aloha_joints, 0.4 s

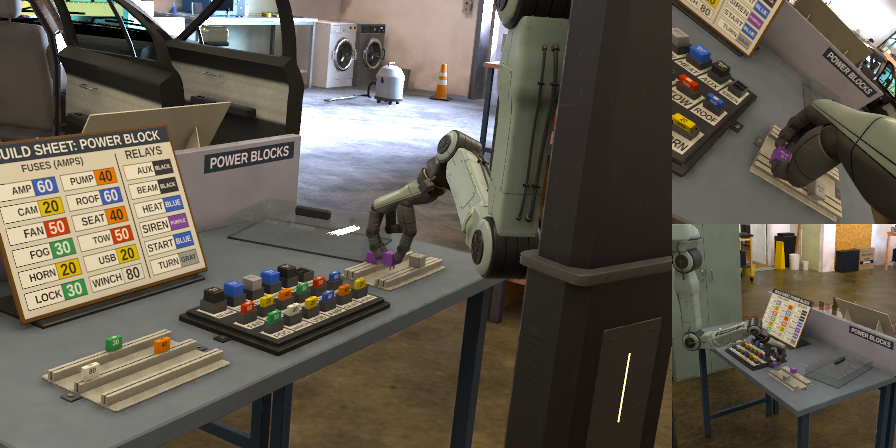R joints 27 -5 118 26 -85 -42, 487 -92 66, 0 0 -100, 95 32 0, 21, tips 20 36 148, 30 75 150, 8 76 149, -13 48 75. Torso joints 780. Base. Camera -966 1119 613, 78 -57 -25, -57 -81 8
[0.470, -0.086, 2.054, 0.449, -1.490, -0.725, 0.18, 0.020, 0.036, 0.148, 0.030, 0.075, 0.150, 0.008, 0.076, 0.149, -0.013, 0.048, 0.075, 0.780, 0.000, 0.000, 0.000]

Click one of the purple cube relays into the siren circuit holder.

[0.268, -0.070, 2.134, 0.348, -1.509, -0.520, 0.05, 0.023, 0.066, 0.137, 0.028, 0.056, 0.144, 0.007, 0.061, 0.143, -0.013, 0.050, 0.070, 0.780, 0.000, 0.000, 0.000]
